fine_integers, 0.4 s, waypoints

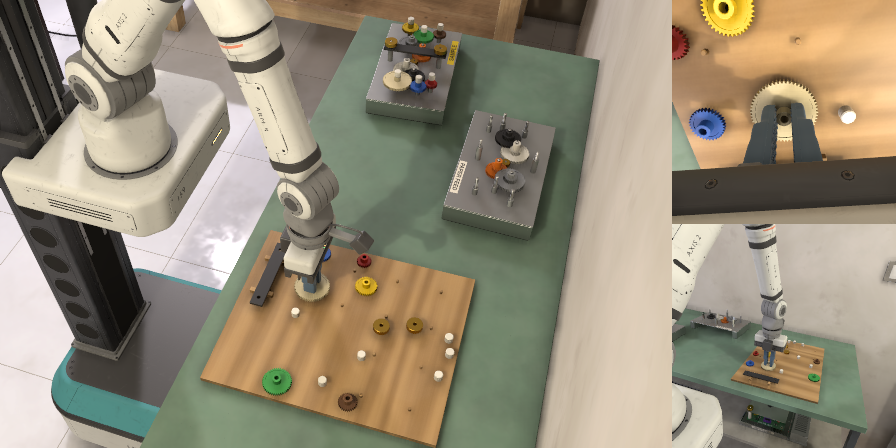R 449 -133 884, 0 1 -100, -1 -100 -1, 12. Base. Camera 714 -822 1893, -20 62 -76, 95 31 0
44878,-13297,88371,-31363,201,-25,1179,0,0,0

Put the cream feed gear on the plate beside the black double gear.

47627,-8841,93648,-31365,200,-40,31,2,0,0
